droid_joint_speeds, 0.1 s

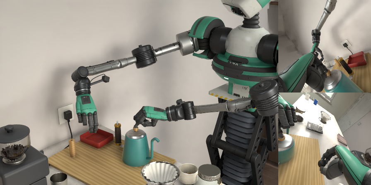R joints 69 37 -57 40 98 -76 -70, 602 -309 189, -1 0 -100, 43 90 0, 15, tips 14 31 124, 23 64 125, 6 59 124, -10 43 56, -22 42 51. L joints 75 9 -112 94 -24 -42 110, 440 -219 172, 44 -48 -76, -51 56 -65, 0, tips 21 -44 80, 17 -51 125, 6 -44 75, -10 -40 66, -22 -39 60. Torso joints 459. Base. Camera 1292 697 811, -64 -68 -37, -72 69 -1

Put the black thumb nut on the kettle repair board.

[-0.51, 0.35, -0.11, 0.88, -0.55, 1.15, 1.79, 0.99, 0.000, 0.000, 0.000, 0.000, 0.000, 0.000, 0.000, 0.000, 0.000, 0.000, 0.000, 0.000, 0.000, 0.000, 0.000, 0.00, 0.00, 0.00, 0.00, 0.00, 0.00, 0.00, 1.00, 0.000, 0.000, 0.000, 0.000, 0.000, 0.000, 0.000, 0.000, 0.000, 0.000, 0.000, 0.000, 0.000, 0.000, 0.000, 0.000, 0.000, 0.000, 0.00]
